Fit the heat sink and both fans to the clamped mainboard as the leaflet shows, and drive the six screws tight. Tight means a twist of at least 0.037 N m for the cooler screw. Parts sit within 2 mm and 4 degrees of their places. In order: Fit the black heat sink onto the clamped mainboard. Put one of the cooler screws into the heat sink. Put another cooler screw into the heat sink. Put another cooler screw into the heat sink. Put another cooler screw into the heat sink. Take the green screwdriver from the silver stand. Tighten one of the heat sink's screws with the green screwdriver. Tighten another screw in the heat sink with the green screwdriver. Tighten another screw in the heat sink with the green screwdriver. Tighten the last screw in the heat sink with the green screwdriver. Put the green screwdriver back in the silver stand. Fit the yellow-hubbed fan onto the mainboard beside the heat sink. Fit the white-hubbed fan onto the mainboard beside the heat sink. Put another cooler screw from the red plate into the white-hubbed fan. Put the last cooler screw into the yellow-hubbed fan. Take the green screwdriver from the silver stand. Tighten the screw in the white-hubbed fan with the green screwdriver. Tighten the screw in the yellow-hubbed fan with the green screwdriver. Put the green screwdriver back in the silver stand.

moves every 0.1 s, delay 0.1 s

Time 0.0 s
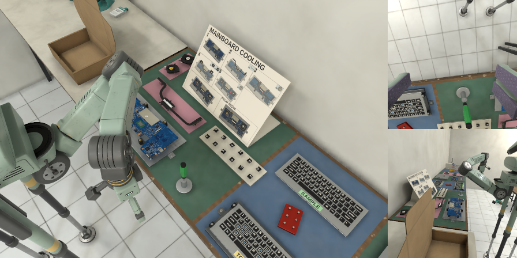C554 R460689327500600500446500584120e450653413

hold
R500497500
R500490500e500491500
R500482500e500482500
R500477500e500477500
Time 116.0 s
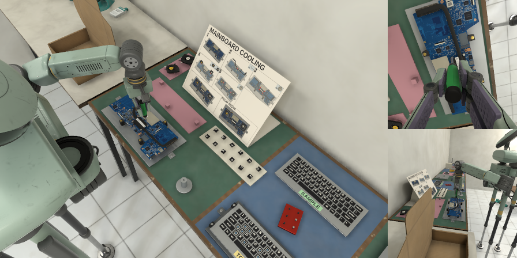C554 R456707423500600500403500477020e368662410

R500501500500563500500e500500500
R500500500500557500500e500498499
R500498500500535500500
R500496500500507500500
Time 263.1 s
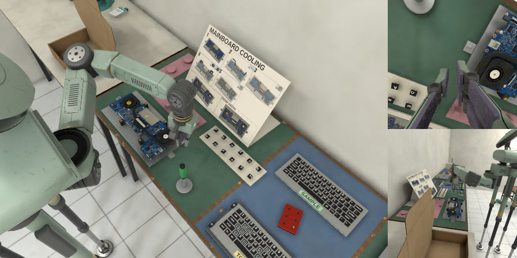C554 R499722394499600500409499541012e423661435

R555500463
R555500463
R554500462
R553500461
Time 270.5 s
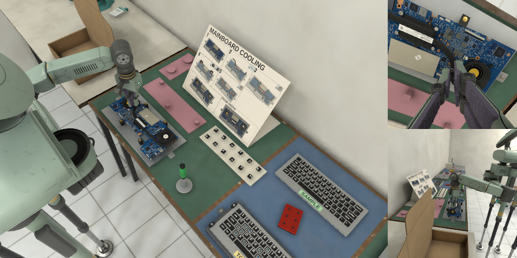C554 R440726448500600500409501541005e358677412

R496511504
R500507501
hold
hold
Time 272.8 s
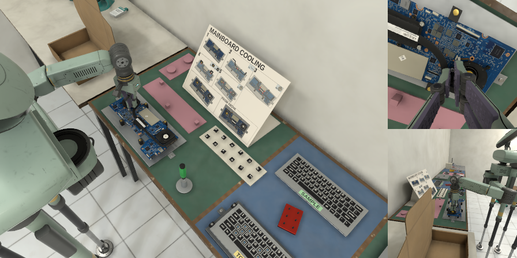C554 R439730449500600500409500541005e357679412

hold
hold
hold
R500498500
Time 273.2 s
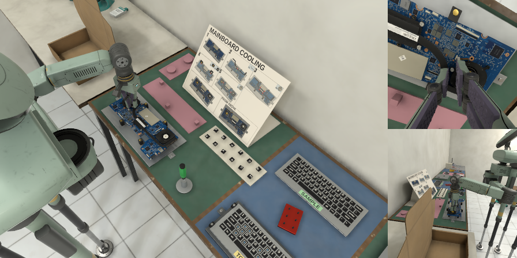C554 R439730449500600500409500541012e357679412

R500494500
R500489500
R500489500
hold
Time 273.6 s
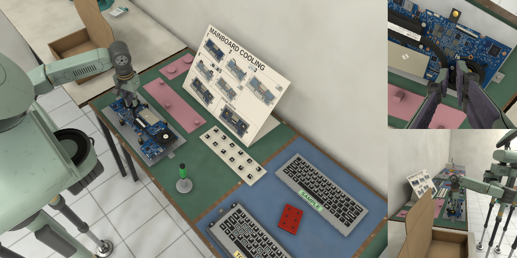C554 R439726449500600500409500541012e357677412

hold
hold
R503490495500500500528
R508479489
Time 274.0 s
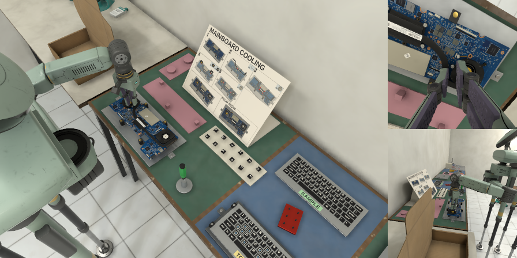C554 R439725449500600500409500541013e357676412

R515470479
R522468469e510466502
R527466462e515455501
R530464458499499500500e518457502
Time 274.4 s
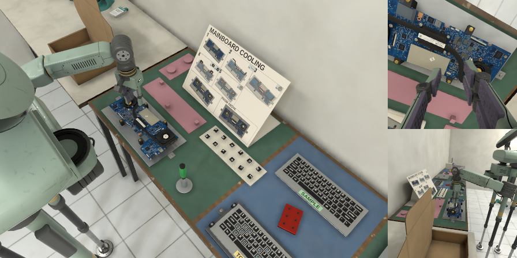C554 R447712438500600501409499541040e361664413

R532464455
R532465455e525478511
R532467453e529479512
R532471452500499500500
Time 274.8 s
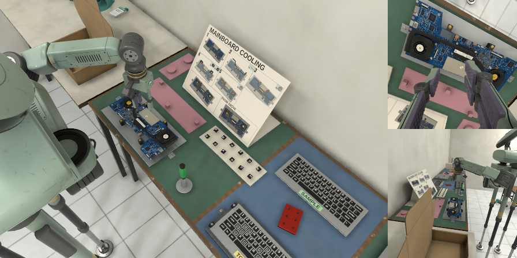C554 R460698419500600500409500541040e372652416

R532478451e535476510
R534483448499499499500e541483514
R534490445e549493519
R533496445e555499521
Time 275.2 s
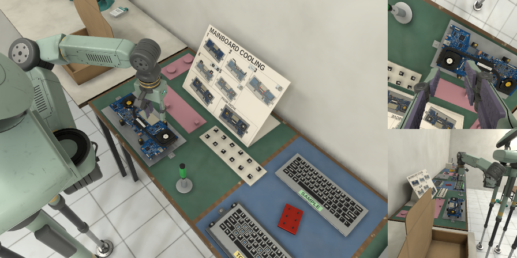C554 R474691399500600501408500539040e388644422

R532503444499499500500e563503521
R531507445e568506518
R528511449e567510514
R525513454e561507507
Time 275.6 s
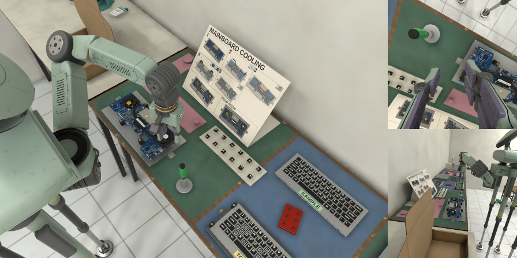C554 R486693377499600501408499538040e415646429

R520513463e552510504
R515512470e542510501
R511509479
R507506486
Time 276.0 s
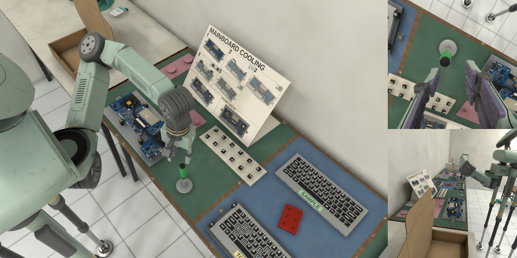C554 R493698364499600500408499538040e432648430

R504503493
hold
hold
hold
R499511499501506499500
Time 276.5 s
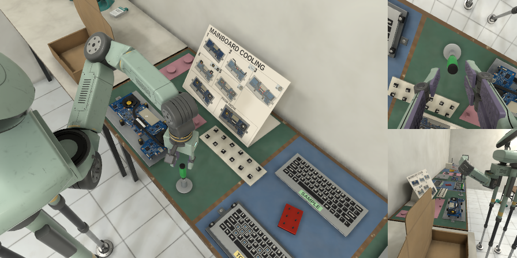C554 R494698362500600500408500538040e434648429

R498523499501511499500
R498531499501512499500
R499531500501511499500
R500526500501507499500
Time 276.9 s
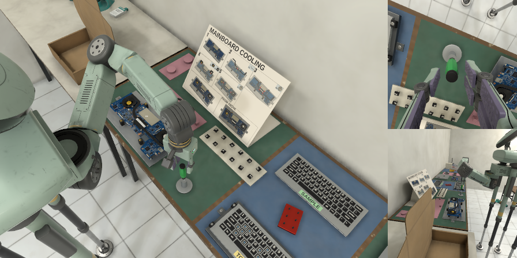C554 R494708362501600501414500550040e436654431

R500519500501503500500
R500510500
hold
hold
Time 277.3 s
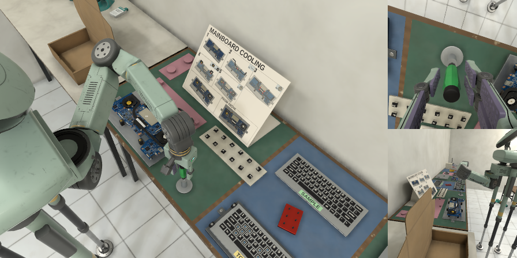C554 R494714362501600502416500554040e437656432

hold
R500500500500500500460
hold
hold
hold
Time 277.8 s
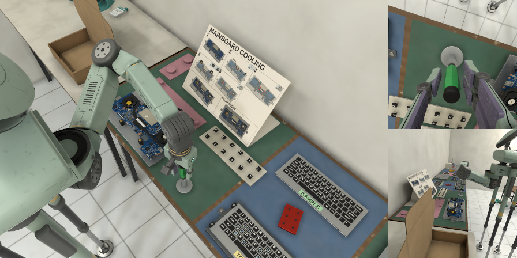C554 R494714362502600502416500554027e437656432

hold
hold
hold
hold
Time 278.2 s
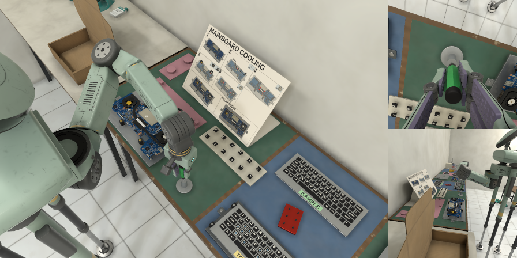C554 R494714362502600502416500554020e437656432

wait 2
R500496500
R500491500
R500483500
R500476500
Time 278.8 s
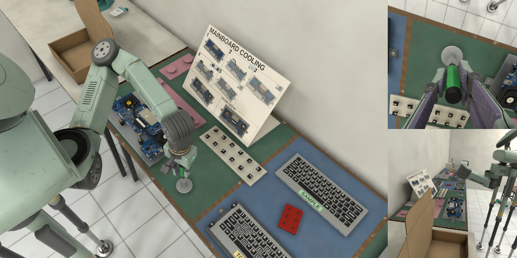C554 R494711362502600502416500554020e437655431

R500470501
R500469501500497500500
R498474505500484500500
R494482510500468500500e483488498
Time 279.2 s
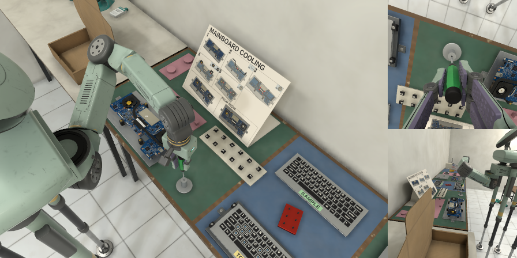C554 R493699363502600502412500547020e434649430

R490489518499453500500e474493500
R487494522499444501500e470497502
R486498524500441501500e467495500
R486500523500441500500e467499500
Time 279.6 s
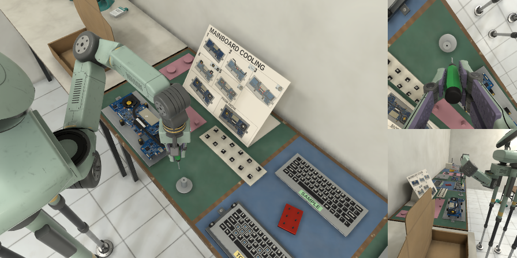C554 R488696371499600502403500476020e422647430

R487500524500441500500e465497498
R487500524500441500500e467500498
R486500525500439500500e466499496
R486500523500440500500e469504498
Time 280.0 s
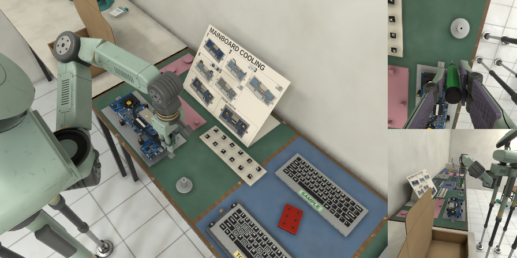C554 R483696381499600501454500411020e408647429

R486500523500441500500e468498493
R486500524500440500500e469501493
R486500524501440500500e469499491
R486500524500439500500e472504493
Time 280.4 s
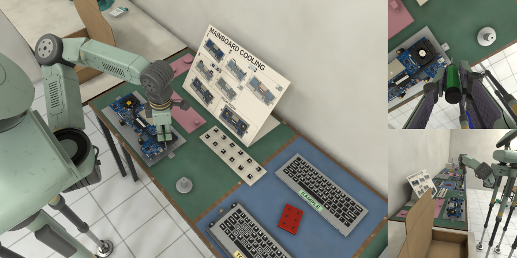C554 R477696390499600499535500406020e395648426

R486501524500440500500e471497488
R486502524500440500500e473501490
R486503524501441501500e477501490
R487504524501440500500e478502490
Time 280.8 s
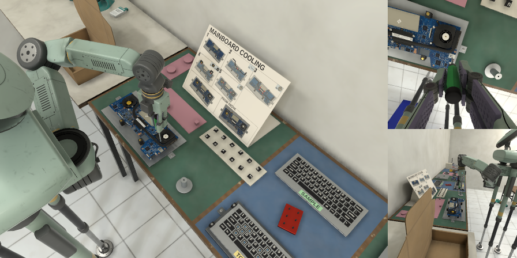C554 R471697400500600499593500464020e384648422

R487505524501440500500e479504491
R487507523501440500500e480501490
R488511521500441501500e484504493
R489514518500442501500e485499491
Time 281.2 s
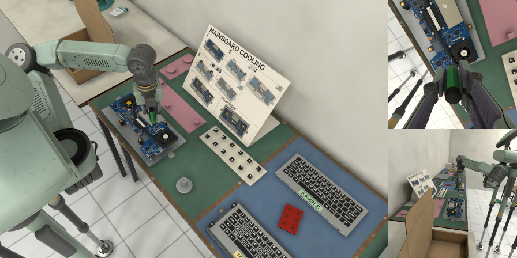C554 R466700410500600500589500547020e376649418

R493516511500455500500e490496491
R497514506501470500500e494492492
R499508501501486500500
R500503501
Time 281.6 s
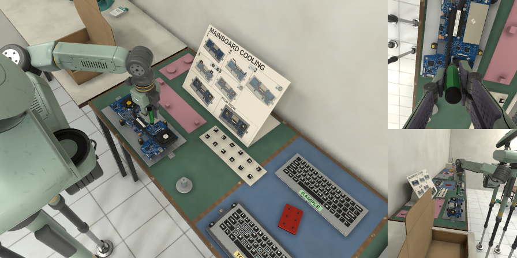C554 R464705413500600500558500581020e373648415

hold
hold
hold
R500501500
R500502500
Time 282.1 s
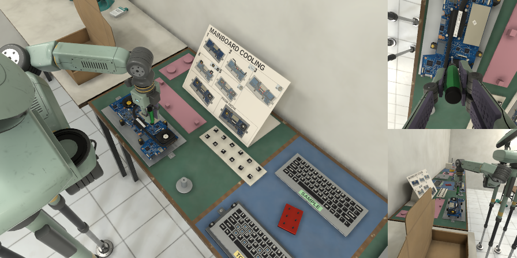C554 R464705413500600500558500582020e373648415

hold
hold
hold
R500502499
R500503500500504500500
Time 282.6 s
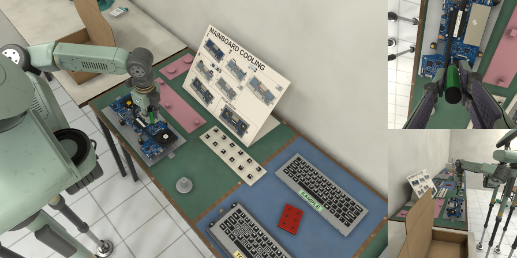C554 R464706413500600500558500582020e373648415

R500503500500525500500
R500501500500547500500
R500501499500561500500e505535518
R500502500500563500500
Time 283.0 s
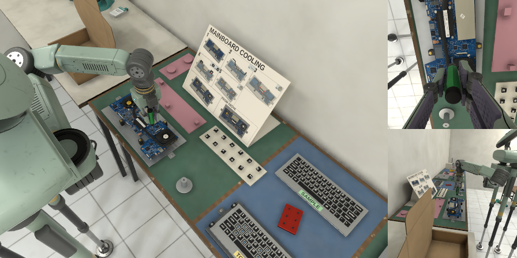C554 R464707413500600500591500541020e374656420

R500502500500564500500e503520509
R500502499500563500500e502509504
R500501499500563500500e501504502
R500501499500564500500e500498499
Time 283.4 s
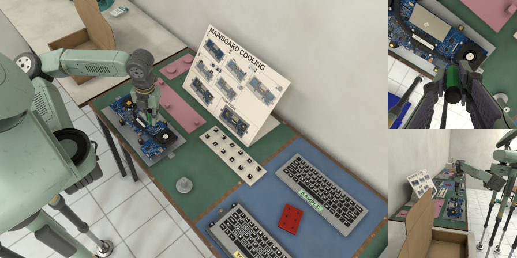C554 R464707412500600501588500453020e375662423

R500501500499563500500e499497498
R500501500499563500500e500501500
R500501500500563500500e499501500
R499501500500564500500e500502500
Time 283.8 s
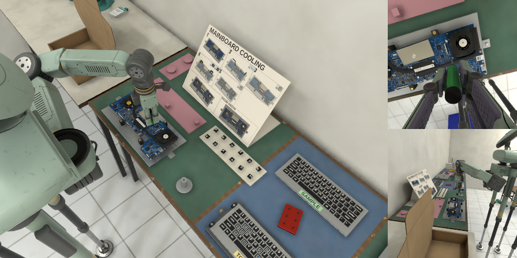C554 R464707412500600500519500402020e375662423

R499501500500563500500e499502500
R499501500500564500500e499497498
R500501500500564500500e500502501
R500501500500563500500e501502501
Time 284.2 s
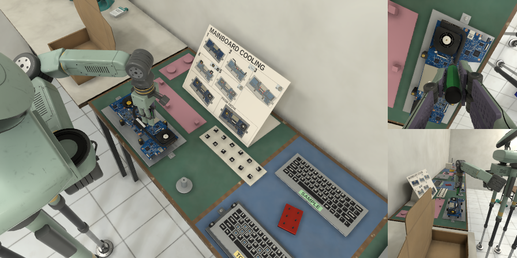C554 R464707412501600500436500423020e375662422

R500501501500563501500e500498500
R500501501500564500500e501502501
R500501501500564500500e500500500
R500501500500564500500e500498499
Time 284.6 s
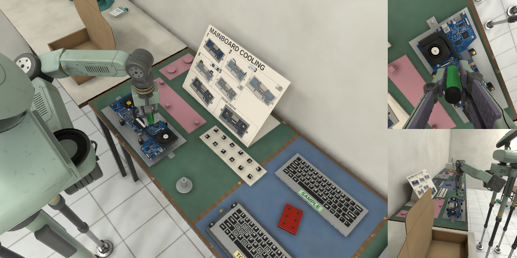C554 R464707413500600500400500501020e375662423

R500501500500564500500e500498499
R500501500500558500500e500497499
R500499500500535500500
R500497500500507500500e499491496
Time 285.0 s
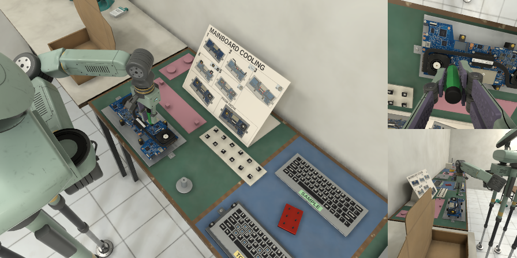C554 R464707413500600500428500569020e375661422

R500496500500475500500
R500497500500452500500e496479490
R500499500500440500500
R500500500500438500500e498487493
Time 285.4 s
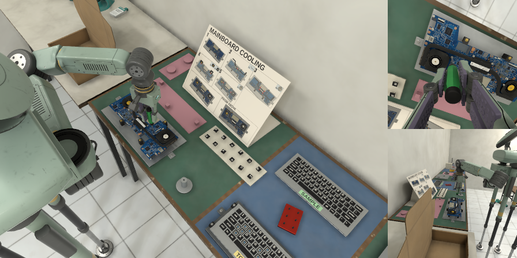C554 R464706413500600500403500523020e374654419

R500500500500438500500e498490494
R500500499500440500500e499496498
R500500499500439500500e500499500
R500500499500438500500e500501501
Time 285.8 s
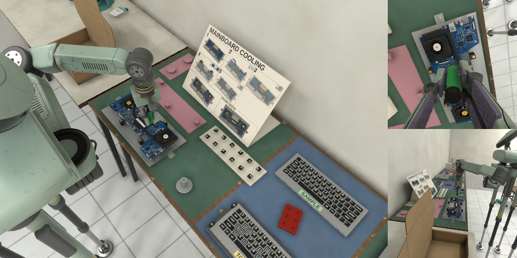C554 R464706412500600500419500441020e373651417

R500500500500438500500e500499499
R500500500500439500500e501502501
R500500500500439500500e501502501
R501500500500439500500e500498500
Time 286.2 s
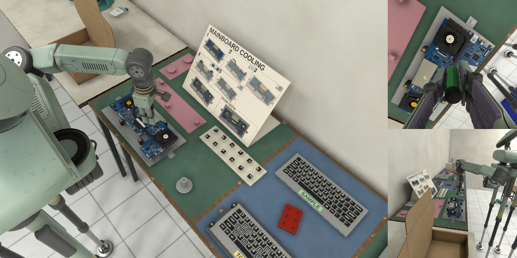C554 R464706412500600500493500400020e374652418

R501500500500439500500e501499500
R501500500500438500500e501503502
R500500500500440500500e500501500
R500500500500439500500e500500500
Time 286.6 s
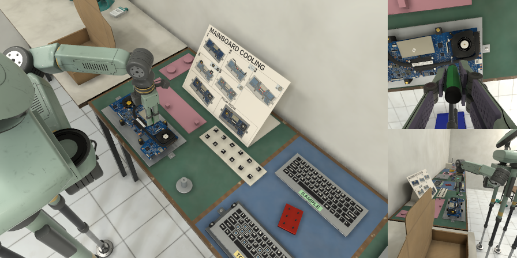C554 R464706412500600500571500430020e374652418

R500500500500439500500e501502501
R500500501500439500500e500500500
R500500501500440500500e500498499
R500499501500438500500e500496498
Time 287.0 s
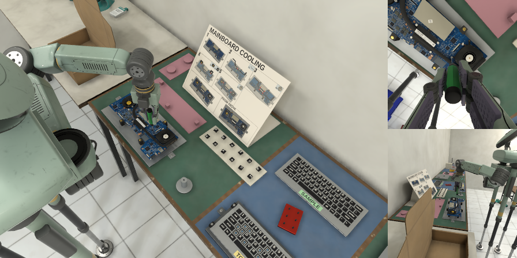C554 R464706413500600500600500507020e374651417

R500500500500438500500e501501501
R500500500500442500500e500494497
R500500500500463500500
R500499500500485500500
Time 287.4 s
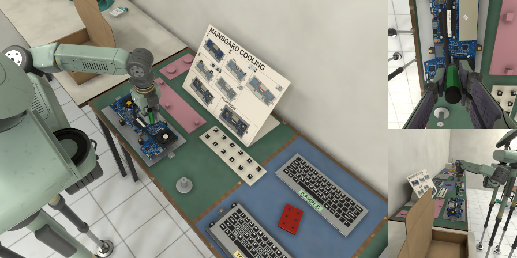C554 R464706413500600500568500573020e374649416

R500500500499497500500
hold
R500501500500500500500
R500502500
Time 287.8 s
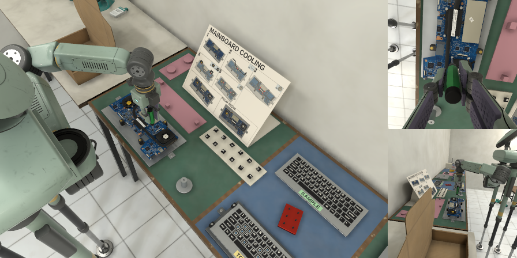C554 R464706413500600500566500575020e374649416

R499504500500504500500
R499503500500524500500
R500502500500546500500
R501501500500559500500e505533517
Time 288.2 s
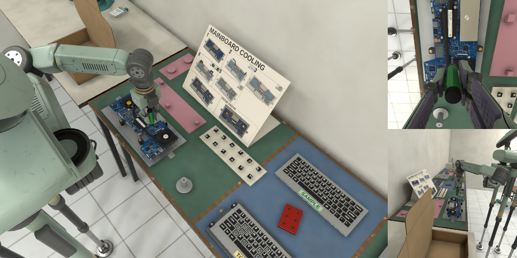C554 R464707413500600500586500550020e374654419

R501501500500562500500
R500501500500562500500e503520509
R500501499500562500500e500502501
R500501499500561499500e499503500
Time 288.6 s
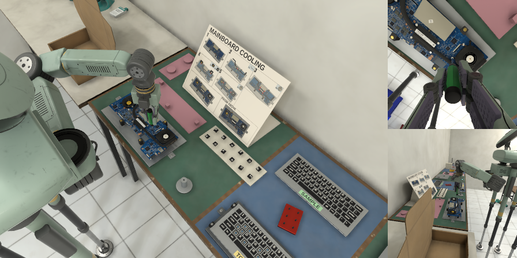C554 R464707413500600500594500466020e375662423

R500501500500561500500e499500500
R500501500499563500500e500500500
R500501500500562500500e500501500
R500501499500562500500e500500500
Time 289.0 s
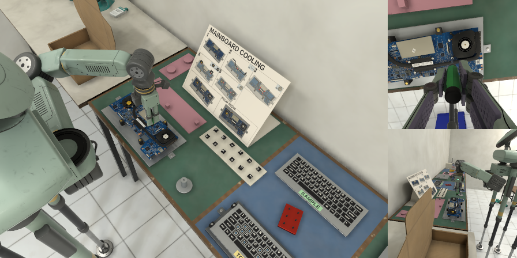C554 R464707412500600500535500406020e375662423

R500501500500562500500e500501500
R500501500500561500500e499501500
R500501500500562500500e499501500
R500501500500561500500e500500500
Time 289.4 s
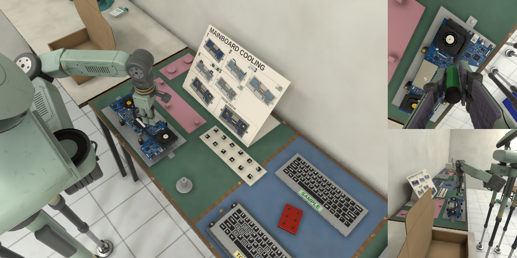C554 R464707412500600500452500413020e375662423

R500501500500563500500e499499499
R500501500500563500500e500501500
R500501500500563500500e500503501
R500501500500562500500e500498499
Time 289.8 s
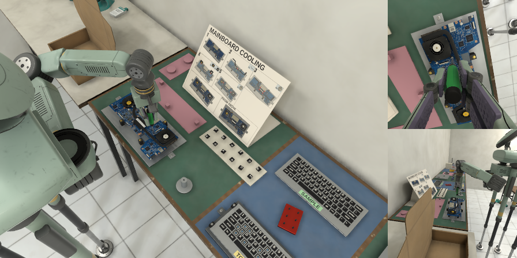C554 R464707412500600500402500481020e375662423

R500501500500562500500e500501500
R500501501500563500500e500501500
R500501501500558500500e499496498
R500498501500536500500e498491496
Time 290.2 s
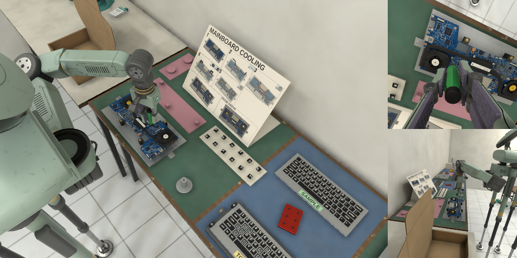C554 R464707413500600500422500563020e375661422

R500496500500506500500
R500496500500474501500
R500498500500452501500e497479491
R500500499500441500500
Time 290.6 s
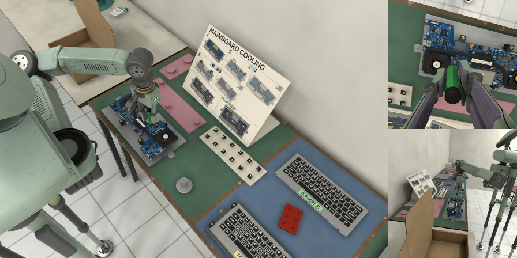C554 R464706413499600500410500543020e374655420

R500500499500439499500e498487492
R500500500500439500500e498495497
R500500500500438500500e500498499
R500500500500438500500e500500500
